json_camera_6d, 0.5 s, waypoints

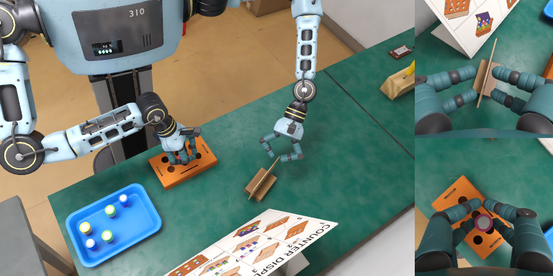R -58 52 986, 37 56 74, -17 82 -54, 1, tips 19 -11 128, 19 7 127, -19 19 130, -19 -19 131. L 202 70 980, -35 92 17, -92 -38 14, 18, tips 18 17 109, 19 -17 109, -19 -17 109, -19 17 109. Base. Camera 974, 9 -53 -84
{"right": {"position": [-0.058, 0.052, 0.986], "rotation": [0.915, -0.072, -0.398, -0.171, 0.823, -0.542], "gripper": 0.001, "thumb": [0.019, -0.011, 0.128], "index": [0.019, 0.007, 0.127], "middle": [-0.019, 0.019, 0.130], "ring": [-0.019, -0.019, 0.131]}, "left": {"position": [0.202, 0.070, 0.980], "rotation": [-0.197, 0.108, -0.974, -0.916, -0.375, 0.144], "gripper": 0.018, "thumb": [0.018, 0.017, 0.109], "index": [0.019, -0.017, 0.109], "middle": [-0.019, -0.017, 0.109], "ring": [-0.019, 0.017, 0.109]}, "base": [0.000, 0.000, 0.000]}

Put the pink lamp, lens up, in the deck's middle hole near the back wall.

{"right": {"position": [-0.048, 0.049, 1.015], "rotation": [0.921, -0.060, -0.386, -0.171, 0.826, -0.537], "gripper": 0.004, "thumb": [0.019, -0.012, 0.128], "index": [0.019, 0.009, 0.127], "middle": [-0.019, 0.007, 0.126], "ring": [-0.019, -0.007, 0.127]}, "left": {"position": [0.201, 0.070, 0.980], "rotation": [-0.198, 0.108, -0.974, -0.916, -0.376, 0.144], "gripper": 0.018, "thumb": [0.018, 0.017, 0.109], "index": [0.019, -0.017, 0.109], "middle": [-0.019, -0.018, 0.110], "ring": [-0.019, 0.018, 0.109]}, "base": [0.000, 0.000, 0.000]}
